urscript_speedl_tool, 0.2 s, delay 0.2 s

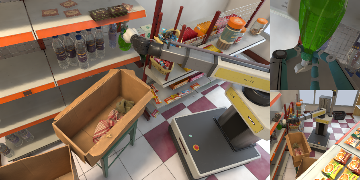R -25 598 961, -48 17 86, -87 -19 -45, 17, tips 0 -40 146, 3 1 145, -6 3 146. Camera 1508, 7 78 62, 100 -9 0

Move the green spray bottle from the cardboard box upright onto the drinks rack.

speedl(in_tool([0.060, -0.011, 0.013, 0.00, 0.00, 0.00]), a=5)
rq_move(195)
set_thumb([0.000, 0.000, 0.000])
set_index([0.000, 0.000, 0.000])
set_middle([0.000, 0.000, 0.000])
